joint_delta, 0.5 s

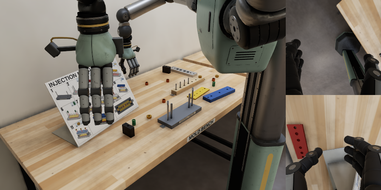R joints 108 76 -127 100 -71 3 -24, 428 -488 149, -3 4 -100, -73 68 5, 46, tips 0 -33 145, 23 31 147, 0 31 147, -23 31 147. L joints -16 136 22 119 -65 37 -126, 438 348 414, 0 0 -100, 0 -100 0, 126, tips 0 76 145, 23 -74 147, 0 -74 147, -23 -74 147. Torso joints 878. Base. Camera 349 821 655, 0 -89 -45, -100 2 -4

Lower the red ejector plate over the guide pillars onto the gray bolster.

R343323541166588610414499t500500500i500501500m500500500r500501500 L502499500502499501500500 B500500500
